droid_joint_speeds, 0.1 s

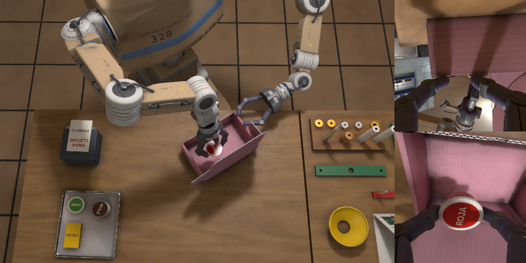R joints 111 7 -111 90 -70 3 82, 466 -107 912, 27 0 -96, -2 100 0, 45, tips 0 -31 146, 0 31 146. L joints 71 36 -107 77 3 46 -29, 428 50 882, -5 -98 -20, 100 -5 1, 27, tips 0 22 145, 0 -22 146. Torso joints 456. Base. Camera 697 -339 2103, -25 18 -95, 57 82 0

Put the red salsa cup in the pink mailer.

[-0.19, -0.66, -0.09, -0.97, 0.06, 0.17, -0.24, 0.76, 0.000, 0.000, 0.000, 0.000, 0.000, 0.000, 0.00, 0.00, 0.00, 0.00, 0.00, 0.00, 0.00, 0.79, 0.000, 0.000, 0.000, 0.000, 0.000, 0.000, 0.000, 0.000, 0.000, 0.00]
